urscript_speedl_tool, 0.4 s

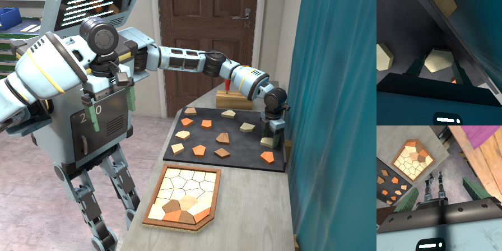R -202 430 702, 0 100 0, -63 0 -78, 110. L 334 842 1142, 0 100 1, 38 0 -92, 67. Base. Camera 877, -1 55 83, 100 3 0

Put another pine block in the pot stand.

speedl(in_tool([0.000, 0.000, 0.000, 0.00, 0.00, 0.00]), a=5) # right
rq_move(0) # right
speedl(in_tool([-0.001, 0.000, -0.041, 0.00, 0.00, 0.00]), a=5) # left
rq_move(115) # left
set_base([0.000, 0.000, 0.000])
